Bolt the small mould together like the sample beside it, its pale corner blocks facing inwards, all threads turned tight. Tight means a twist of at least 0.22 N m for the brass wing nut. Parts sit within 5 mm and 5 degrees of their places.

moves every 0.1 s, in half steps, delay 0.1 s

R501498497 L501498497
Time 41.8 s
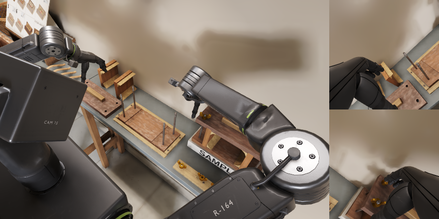C547 R536632381500600500567500575081t513490603i518589604m503590605r489590602l476588586e552574295 L437630418500600500433500426081t513510603i518411604m503410605r489410602l476412586e352613386

R501494497 L501494497
R501482497e501484502 L501482497e501484502
R501466497e501468502 L501466497e500466500
R500448496e500450500 L500448496e500450500
R500436496e499444498 L500434496e502444503
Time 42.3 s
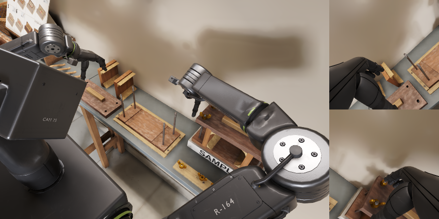C547 R536629381500600500567500575081t513490603i518589604m503590605r489590602l476588586e552571295 L437627419500600500433500426081t513510603i518411604m503410605r489410602l476412586e352611386

R500434496e497444499 L500432496e503442505
R501440497e498448501 L501440497e502446503
R501448497e501450502 L501448497e501450502
R501448497e501448502 L501448497e501448502
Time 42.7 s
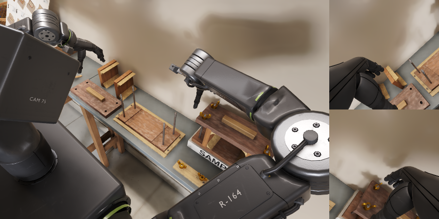C547 R536618381500600500567500575081t513490603i518589604m503590605r489590602l476588586e552562294 L437617418500600500433500426081t513510603i518411604m503410605r489410602l476412586e353601387

R501446497e501446502 L499446498e500446500
R501446497e499446503 L498446497e500444500
R501454497e499450503 L500452496e499446498
R501468497e500462504 L501466497e498456497
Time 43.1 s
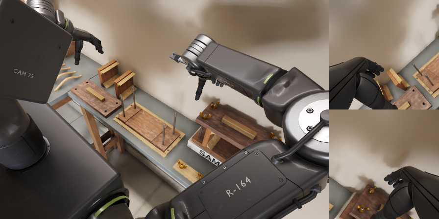C547 R536611381500600500567500575081t513490603i518589604m503590605r489590602l476588586e552553294 L437609418500600500433500426081t513510603i518411604m503410605r489410602l476412586e352592386

hold
L501494497
hold
hold
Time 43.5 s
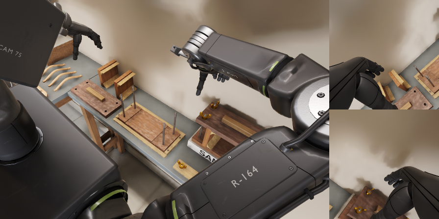C547 R536606381500600500567500575081t513490603i518589604m503590605r489590602l476588586e552548295 L437604418500600500433500426081t513510603i518411604m503410605r489410602l476412586e352586386

R500496496
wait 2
Li501500500r500506501l500501500
Lm501500500r500528499l501515506
Li502500500m502500500r501551479l504541500
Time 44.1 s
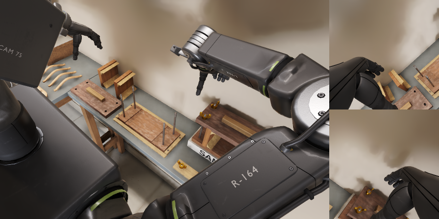C547 R536606381500600500567500575081t513490603i518589604m503590605r489590602l476588586e552548295 L437604418500600500433500426081t513510603i518411604m503410605r489411602l476413586e352587386

Lr502546457l506552478
Lr500525460l504535462
Lr501505476l502512468
Ll500500485
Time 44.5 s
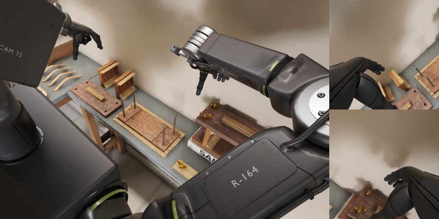C547 R536606381500600500567500575081t513490603i518589604m503590605r489590602l476588586e552548295 L437604418500600500433500426081t513510603i520411604m505410605r491467564l482467567e352587386

Lr500499497l500500495
Lr500500499l500500497
Ri498500500m500490501r500495501l500499500 Lr500500499
Ri497500500m500463490r500472498l501485506
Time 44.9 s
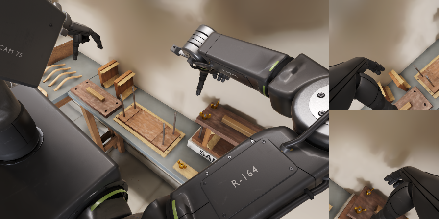C547 R536606381500600500567500575081t513490603i518589604m503589605r489590602l476588586e552548295 L437604418500600500433500426081t513511603i520411604m505410605r491467556l482467551e352587386

Ri496500500m501451469r501448478l504459500
Rm502464462r502455460l506448478
Ri498500500m501485472r500477459l504465462
Rr501495476l502488468
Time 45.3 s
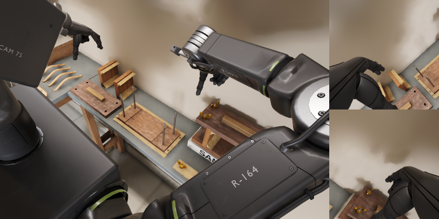C547 R536606381500600500567500575061t513490603i514589604m505538572r491535572l482536576e552548295 L437604418500600500433500426081t513511603i520411604m505410605r492467556l482467550e352587386

Rm500498494l500501485
Rm500500496r501499497l500500495
R498500497r500500498l500500497
R494502494502502506500r500500499
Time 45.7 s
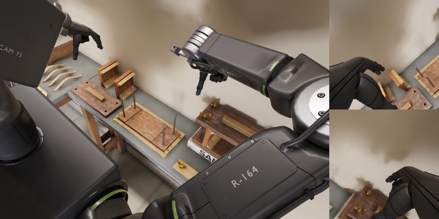C547 R536606381500600500567500575061t513489603i513589604m505537563r492533556l482533552e552548295 L437604418500600500433500426081t513511603i520411604m505410605r492467556l482467550e352587386

R483508492501504516500e503502498
R471512488501506531500e506504494
R454516484502510544500e507504488
R439516482503516560500e511508484
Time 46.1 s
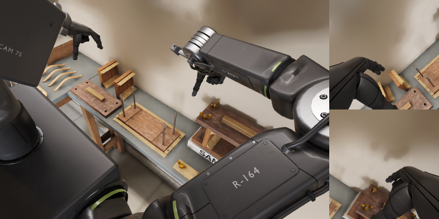C547 R532607380489599501568507573061t513489603i513589604m505537562r492534556l482533550e552548294 L437604418500600500433500426081t513511603i520411604m505410605r492467556l482467550e352586386

R422510479504524576500e513510480
R412500478502532592500e517512475
R404484481502540606500e518514469
R406462487499550617500e520516465
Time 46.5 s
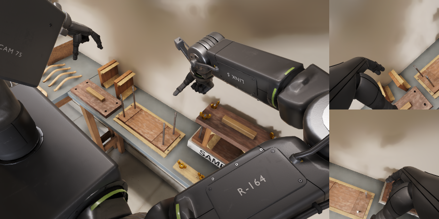C547 R517608377447585507568537563061t513489603i513589604m505537562r492534556l482533550e554549291 L437604418500600500433500426081t513511603i520411604m505410605r492467556l482467550e352586386

R414440496497562628500e521518463
R432418506492572636500e522520457
R459404514488582643500e521524455
R496396524481592651500e522526453
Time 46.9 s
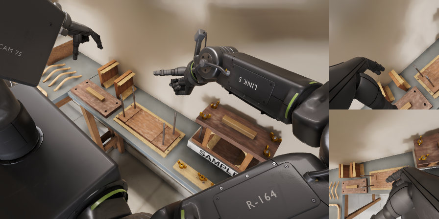C547 R502596378410529534541582540061t513489603i513589604m505537562r492534556l482533550e557551284 L437604418500600500433500426081t513511603i520411604m505410605r492467556l482467550e352586386

R538400530474600655500e521528451
R581418529468606657500e520530449
R617448522460610656500
R643486508452612655500
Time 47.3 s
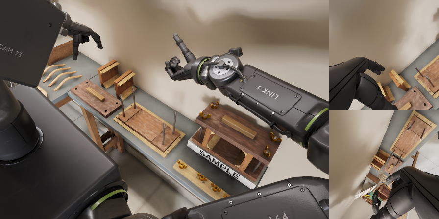C547 R510578385449468580474594521061t513489603i513589604m505537562r492534556l482533550e561555276 L437604418500600500433500426081t513511603i520411604m505410605r492467556l482467550e352586386

R653528487448612652500e513530446
R648566464442612647500e511528447
R631602437438610640500e509532451
R603626412433606632500e506526451
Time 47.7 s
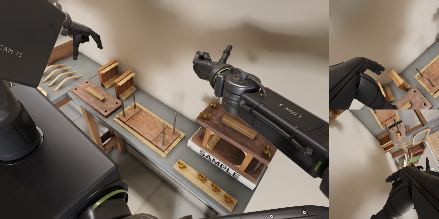C547 R538584383535491593421551535061t513489603i513589604m505537562r492534556l482533550e563559267 L437604418500600500433500426081t513511603i520411604m505410605r492467556l482467550e352586386

R569636389429600622500e503522453
R536634375427594612500e502520456
R503624365427586602500
R479608364430576590500
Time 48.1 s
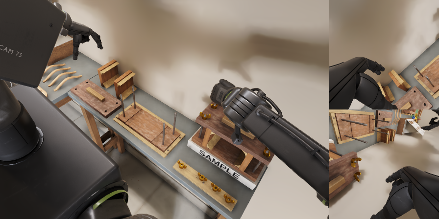C547 R551609364561561551429515569061t513489603i513589604m505537562r492534556l482533550e564564258 L437604418500600500433500426081t513511603i520411604m505410605r492467556l482467550e352586386

R460586368432564579500
R451566379437554569500
R447546396444544557500
R451530413453534545500
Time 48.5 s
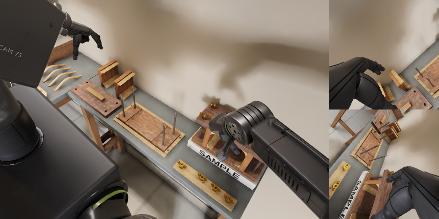C547 R544625340534594501452517586061t513489603i513589604m505537562r492534556l482533550e564567252 L437604418500600500433500426081t513511603i520411604m505410605r492467556l482467550e352586386

R458518432462526534500
R469510451473518525500
R482504471484510515500
hold
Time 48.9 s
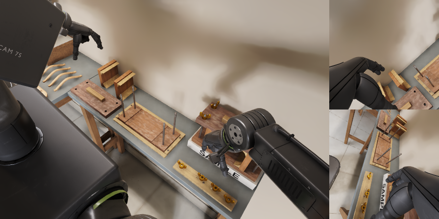C547 R536629328513596477461526588061t513489603i513589604m505537562r492534556l482533550e563569249 L437604418500600500433500426081t513511603i520411604m505410605r492467556l482467550e352586386

hold
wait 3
L499500498
L500502500500502500500
L500504500497504499500e503508501
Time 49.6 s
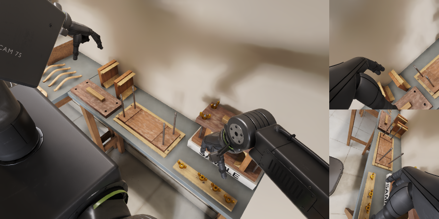C547 R536629328511596475461527588061t513489603i513589604m505537562r492534556l482533550e563569249 L437604418500600500433500426081t513511603i520411604m505410605r492467556l482467550e352586386

L502506499e504512502
L503510501494506499500e502514503
L504512500494508499500e505514504
L506514501493510500500e507516507
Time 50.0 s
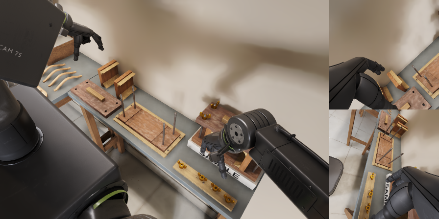C547 R536629328511596475461527588061t513489603i513589604m505537562r492534556l482533550e563569249 L438605419500600498431499428081t513511603i520411604m505410605r492467556l482467550e352588386

L507516500493512500500e507514507
L510518501492514498500e511520510
L513520499492516498500e508520509
L516520499492516498500e513520513
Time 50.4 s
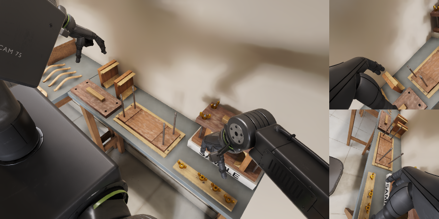C547 R536629328511596475461527588061t513489603i513589604m505537562r492534556l482533550e563569249 L439609419501600493425496433081t513511603i520411604m505410605r492467556l482467550e354591387

L519520500492518498500e517520515
L523522499492520498500e515518516
L525522498493524497500e521518518
L528524496493526497500e522516519
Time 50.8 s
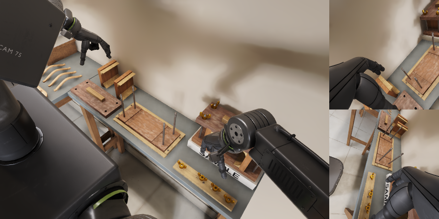C547 R536629328511596475461527588061t513489603i513589604m505537562r492534556l482533550e563569249 L443612419500599488419493442081t513511603i520411604m505410605r492467556l482467550e356594390

L531522497493526497500e523514521
L533522496494528499500e531512525
L536520496494528499500e528510525
L536520496497528499500e531504525
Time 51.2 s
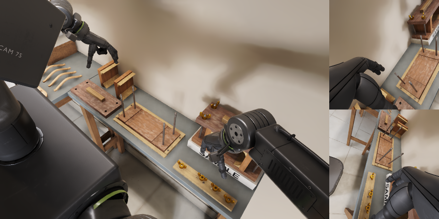C547 R536629328511596475461527588061t513489603i513589604m505537562r492534556l482533550e563569249 L448616419499599484410492457081t513511603i520411604m505410605r492467556l482467550e360597393

L536518496498528501500e532498527
L533516496499530503500e529490527
L529516498502530503500e528488525
L526514500502528503500e530486524
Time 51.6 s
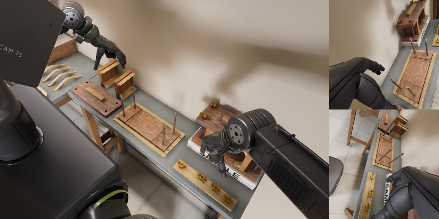C547 R536629328511596475461527588061t513489603i513589604m505537562r492534556l482533550e563569249 L454620418495598483404490473081t513511603i520411604m505410605r492467556l482467550e365596398

L524512504503526505500e530482524
L520510506504524507500e523476521
L515510509506522506500e525472520
L509508511507520507500e517470515
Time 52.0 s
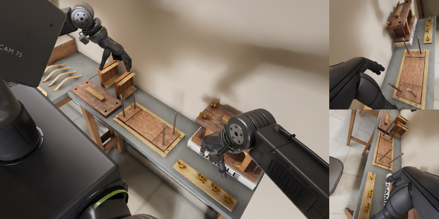C547 R536629328511596475461527588061t513489603i513589604m505537562r492534556l482533550e563569249 L458622420489598486402488488081t513511603i520411604m505410605r492467556l482467550e370593402

L504508514507518507500e516470514
L498506516507516507500e512468511
L495504518507514507500e511472510
Re501502502 L491502520507512507500e509470506
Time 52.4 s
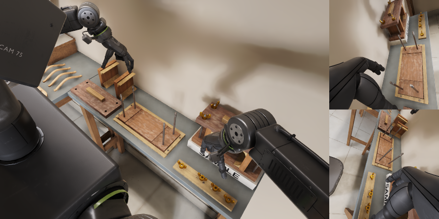C547 R536629328511596475461527588061t513489603i513589604m505537562r492534556l482533550e563569249 L459624422484598491401484498081t513511603i520411604m505410605r492467556l482467550e373588404

Re501504502 L490502521507510507500e508472505
L487500520507508507500e506474501
Re500500500 L486500519509506506500e503476501
L484498520506506506500e502474499
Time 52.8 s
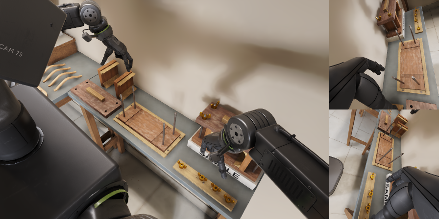C547 R536629328511596475461527588061t513489603i513589604m505537562r492534556l482533550e563570249 L457624427479598496402479503081t513511603i520411604m505410605r492467556l482467550e374583405

L485498517505504504500e499480498
L485498514505504504500e502482499
L488498510e499488498
L489498509504502502500e503492501
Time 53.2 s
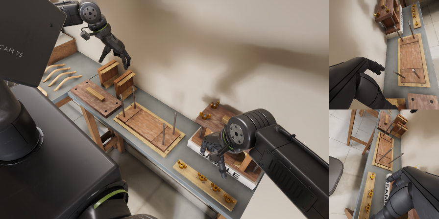C547 R536629328511596475461527588061t513489603i513589604m505537562r492534556l482533550e563569249 L454624430477597500403477505081t513511603i520411604m505410605r492467556l482467550e374580405

Le503492501
hold
hold
hold
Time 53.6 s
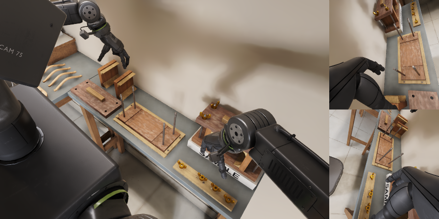C547 R536629328511596475461527588061t513489603i513589604m505537562r492534556l482533550e563569249 L453624431476597501403476505081t513511603i520411604m505410605r492467556l482467550e374578404

L499498498
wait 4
L498498497
hold
hold
L500498496
hold
hold
L499498498 B500501500
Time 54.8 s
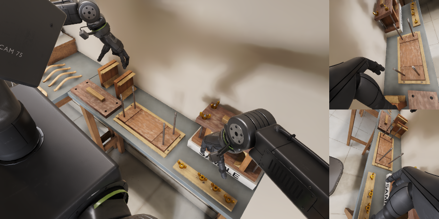C547 R536629328511596475461527588061t513489603i513589604m505537562r492534556l482533550e563569249 L453624431476597501403476505081t513511603i520411604m505410605r492467556l482467550e373578404

B500509499
B500523497
R494498502 B500537495
B500547494
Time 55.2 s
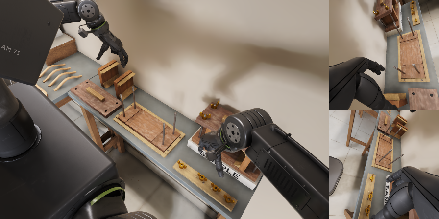C547 R533629330510596475462527588061t513489603i513589604m505537562r492534556l482533550e560569251 L451623434476597502403476506081t513511603i520411604m505410605r492467556l482467550e371578407

B500552495
B500549495
B501538496
L506494491501500502500 B501523497
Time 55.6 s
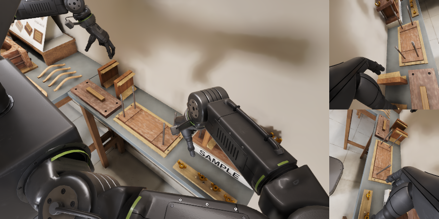C547 R516629344511596474463528589061t513489603i513589604m505537562r492534556l482533550e545569263 L436624449477597501403477507081t513511603i520411604m505410605r492467556l482467550e358578422

hold
hold
hold
hold
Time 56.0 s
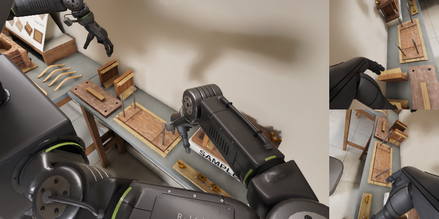C547 R515629345510596475463527589061t513489603i513589604m505537562r492534556l482533550e540570265 L435623451476597502403475508081t513511603i520411604m505410605r492467556l482467550e355578427

hold
hold
hold
hold
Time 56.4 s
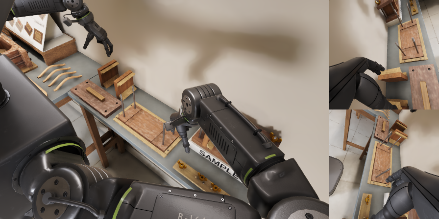C547 R514629346511596475463528589061t513489603i513589604m505537562r492534556l482533550e540569266 L434624451476597502403476508081t513511603i520411604m505410605r492467556l482467550e354578426

L501498494
hold
hold
R511498495t500502501i500498501 L513510501501508502500t500498500i500504501m500502500
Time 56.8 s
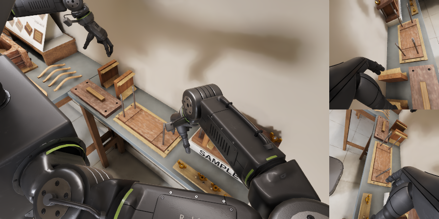C547 R515629346510596475463527589061t513489603i513589604m505537562r492534556l482533550e540569266 L435624451476597502403476508081t513511603i520411604m505410605r492467556l482467550e354578426

R528498492t500507501i500493501 L531524504503516501500t500493501i500510501m500507500
R551500486t500512501i500489501 L558544505506528501500t500488501i500514501m500512500
R569500482t500512501i500488501 L579560508508536502500i500510500m500512500
R583500477i500488500 L592572510508544502500t500494500i500504500m500505500
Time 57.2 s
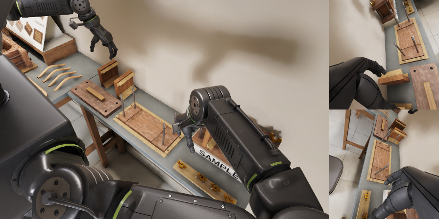C547 R520629345510596475463527589048t513497605i513579605m505537562r492534556l482533550e540571264 L441629452475597506405475517067t513501604i520424606m505420605r492467556l482467550e359578429

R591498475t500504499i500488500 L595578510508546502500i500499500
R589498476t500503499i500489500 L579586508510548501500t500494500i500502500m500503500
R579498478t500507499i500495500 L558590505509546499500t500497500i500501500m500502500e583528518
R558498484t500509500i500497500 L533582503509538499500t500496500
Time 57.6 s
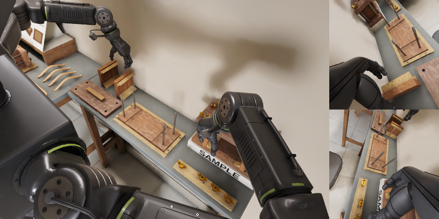C547 R534629341510596475463527589034t513505605i513566605m505537562r492534556l482533550e539574258 L455640454476596516412472538059t513496604i520425606m505424605r492467556l482467550e376580435

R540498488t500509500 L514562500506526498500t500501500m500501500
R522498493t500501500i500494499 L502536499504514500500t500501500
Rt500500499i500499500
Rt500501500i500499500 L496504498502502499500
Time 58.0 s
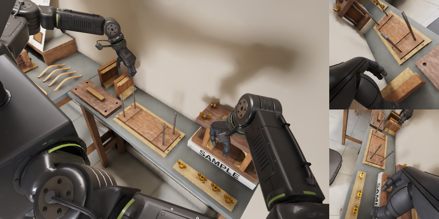C547 R542629339510596475463527589023t513513605i513561605m505537562r492534556l482533550e538575257 L459653455480595523420470553056t513495604i520426606m505426605r492467556l482467550e383584436

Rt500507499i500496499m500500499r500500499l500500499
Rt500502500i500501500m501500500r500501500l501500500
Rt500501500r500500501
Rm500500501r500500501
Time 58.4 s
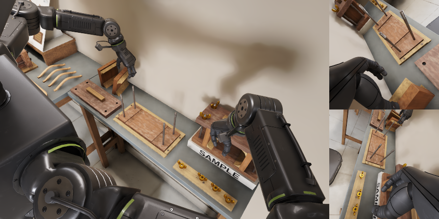C547 R543629339510596475463527589019t513517604i513561605m505537562r492534555l482533550e538575257 L459653455481595524420471553056t513495604i520426606m505426605r492467556l482467550e383584436

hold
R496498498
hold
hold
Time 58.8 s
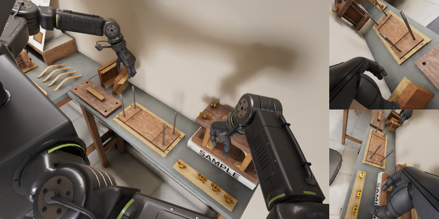C547 R542629339510596475463527589021t513516604i513563605m505537563r492534556l483533550e538575257 L459653455481595524420471553056t513495604i520426606m505426605r492467556l482467550e383584436

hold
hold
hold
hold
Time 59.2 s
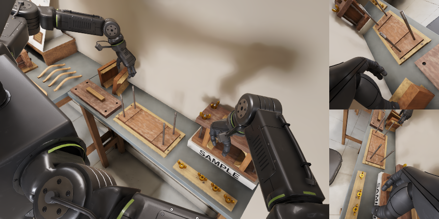C547 R542629339510596475463527589021t513516604i513563605m505537563r492534556l483533550e538575257 L459653455481595524420471553056t513495604i520426606m505426605r492467556l482467550e383584436

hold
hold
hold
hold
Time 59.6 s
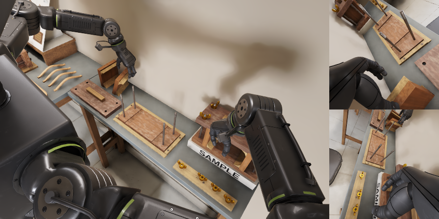C547 R542629339510596475463527589021t513516604i513563605m505537563r492534556l483533550e538575257 L459653455481595524420471553056t513495604i520426606m505426605r492467556l482467550e383584436

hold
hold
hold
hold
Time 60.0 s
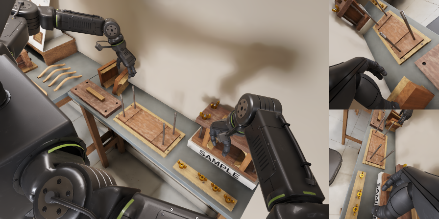C547 R542629339510596475463527589021t513516604i513563605m505537563r492534556l483533550e538575257 L459653455481595524420471553056t513495604i520426606m505426605r492467556l482467550e383584436

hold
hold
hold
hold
